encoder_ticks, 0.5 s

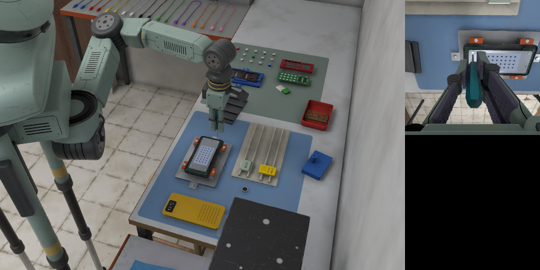R joints -77 107 78 119 69 92 -14, 617 101 114, 0 0 -100, -49 -87 0, 12. Torso joints 606. Base. Camera 399 -782 926, 14 71 -69, 98 -19 -1
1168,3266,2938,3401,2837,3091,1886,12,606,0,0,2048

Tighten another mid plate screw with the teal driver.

1169,3261,2949,3407,2847,3083,1879,0,606,0,0,2048
